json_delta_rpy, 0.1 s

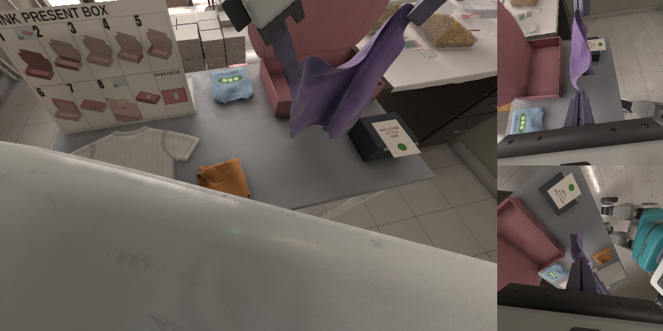R 501 -140 1141, -11 34 -94, -96 20 18, 2. L 442 18 1061, 29 -42 -86, -85 -53 -3, 2. Base. Head 15 62. Camera 132 17 1264, 45 12 -88, 26 -97 0

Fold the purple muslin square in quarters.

{"right": {"position": {"x": 0.2, "y": -1.6, "z": -4.0}, "rotation": {"roll": 1.0, "pitch": -1.0, "yaw": 3.5}, "grip": 0.00}, "left": {"position": {"x": -2.9, "y": 0.8, "z": 3.4}, "rotation": {"roll": 1.1, "pitch": 0.9, "yaw": -0.5}, "grip": 0.00}}
